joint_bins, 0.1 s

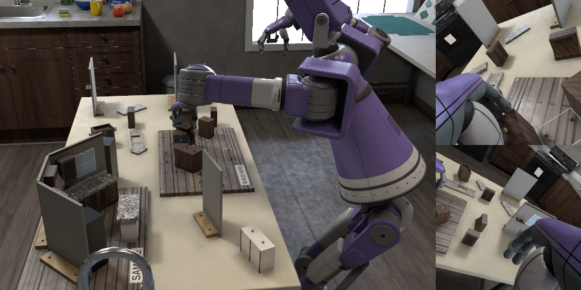R joints 138 108 -83 122 96 -82 5, 346 -426 287, 0 0 -100, 99 17 0, 63, tips 15 7 124, 23 86 125, 6 85 125, -10 40 66. L joints 117 14 -108 93 53 -58 78, 551 -68 86, 0 -1 -100, -96 29 0, 42, tips 15 -18 124, 24 -74 126, 6 -74 125, -10 -44 55. Torso joints 441. Base. Camera -148 1413 831, 33 -83 -44, -93 -37 1

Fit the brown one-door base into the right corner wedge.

128 128 128 128 128 128 128 169 128 128 128 128 128 128 128 128 128 128 128 128 127 128 128 127 127 129 128 71 128 128 128 128 128 128 128 128 128 128 128 128 128 128 128 128
